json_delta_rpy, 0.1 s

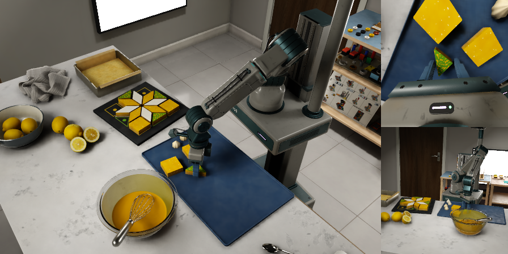R 525 206 27, 0 -1 -100, -63 -78 0, 49. Base. Camera 975 954 1004, -36 -65 -67, -87 49 1

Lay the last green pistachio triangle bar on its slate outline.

{"arm": {"position": {"x": 0.0, "y": 0.4, "z": -0.5}, "rotation": {"roll": 0.4, "pitch": -0.2, "yaw": 0.0}, "grip": 0.31}}
